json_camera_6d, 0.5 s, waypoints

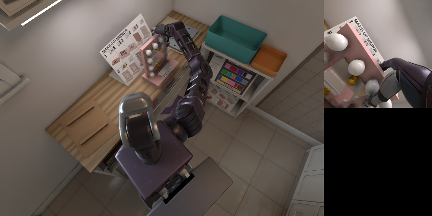R -15 -426 1008, -2 8 100, -82 -57 3, 75, tips 11 -4 104, 20 84 105, 5 84 105, -8 34 55, -18 33 50. Base. Camera 1817, -4 -43 -90
{"arm": {"position": [-0.015, -0.426, 1.008], "rotation": [-0.568, 0.819, -0.078, -0.822, -0.568, 0.030], "gripper": 0.075, "thumb": [0.011, -0.004, 0.104], "index": [0.020, 0.084, 0.105], "middle": [0.005, 0.084, 0.105], "ring": [-0.008, 0.034, 0.055], "little": [-0.018, 0.033, 0.050]}, "base": [0.000, 0.000, 0.000]}

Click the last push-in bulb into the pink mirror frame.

{"arm": {"position": [-0.018, -0.429, 0.985], "rotation": [-0.568, 0.819, -0.078, -0.823, -0.568, 0.030], "gripper": 0.072, "thumb": [0.012, -0.003, 0.104], "index": [0.020, 0.082, 0.105], "middle": [0.005, 0.082, 0.105], "ring": [-0.008, 0.034, 0.055], "little": [-0.018, 0.033, 0.050]}, "base": [0.000, 0.000, 0.000]}
